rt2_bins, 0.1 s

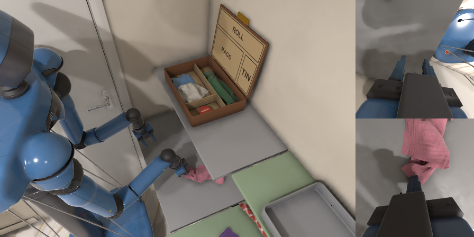R 512 -65 18, 36 0 -93, 0 -100 0, 0. L 385 143 102, 20 -9 -97, -96 -19 -18, 46. Base. Camera 303 -669 1196, 20 63 -75, 93 -36 -5

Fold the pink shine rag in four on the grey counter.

0 119 126 128 128 128 128 255 128 128 128 128 128 128 131 128 128 128
